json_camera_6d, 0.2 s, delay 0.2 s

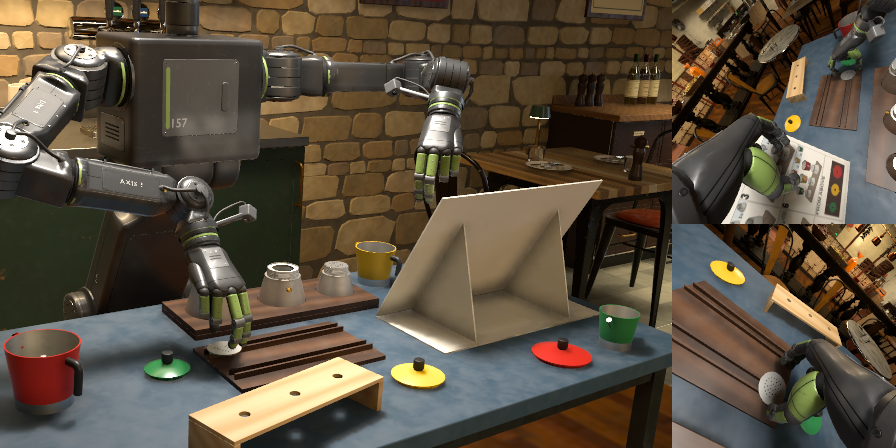R -176 172 1336, -4 97 23, 58 21 -79, 62, tips 15 8 125, 24 85 125, 6 85 125, -10 40 66, -21 39 59. L 162 -59 1493, -6 96 27, 20 -25 95, 44, tips 15 -17 124, 23 -76 125, 6 -76 125, -10 -40 66, -21 -39 60. Base. Camera 567, 6 -96 -26
{"right": {"position": [-0.176, 0.172, 1.336], "rotation": [0.815, -0.099, 0.570, 0.578, 0.210, -0.789], "gripper": 0.062, "thumb": [0.015, 0.008, 0.125], "index": [0.024, 0.085, 0.125], "middle": [0.006, 0.085, 0.125], "ring": [-0.010, 0.040, 0.066], "little": [-0.021, 0.039, 0.059]}, "left": {"position": [0.162, -0.059, 1.493], "rotation": [-0.978, -0.111, 0.177, 0.200, -0.248, 0.948], "gripper": 0.044, "thumb": [0.015, -0.017, 0.124], "index": [0.023, -0.076, 0.125], "middle": [0.006, -0.076, 0.125], "ring": [-0.010, -0.040, 0.066], "little": [-0.021, -0.039, 0.060]}, "base": [0.000, 0.000, 0.000]}

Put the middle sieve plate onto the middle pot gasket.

{"right": {"position": [-0.177, 0.175, 1.337], "rotation": [0.815, -0.099, 0.570, 0.578, 0.208, -0.789], "gripper": 0.062, "thumb": [0.015, 0.008, 0.125], "index": [0.024, 0.085, 0.125], "middle": [0.006, 0.085, 0.125], "ring": [-0.010, 0.040, 0.066], "little": [-0.021, 0.039, 0.059]}, "left": {"position": [0.161, -0.059, 1.493], "rotation": [-0.978, -0.111, 0.177, 0.200, -0.248, 0.948], "gripper": 0.045, "thumb": [0.015, -0.017, 0.124], "index": [0.023, -0.076, 0.125], "middle": [0.006, -0.077, 0.125], "ring": [-0.010, -0.040, 0.066], "little": [-0.021, -0.039, 0.059]}, "base": [0.000, 0.000, 0.000]}
